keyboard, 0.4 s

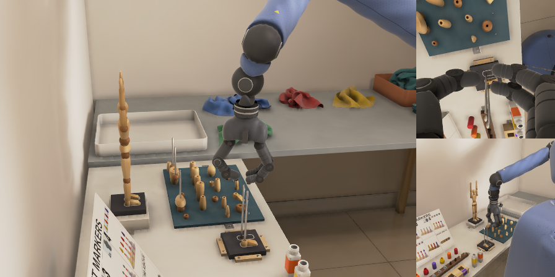R 98 564 1071, 0 100 0, 100 0 -8, 15, tips 0 -19 158, 15 18 160, -15 18 160. Camera 709, 1 39 92, 100 -2 0

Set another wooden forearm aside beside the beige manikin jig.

> a14 f36 w40 q28
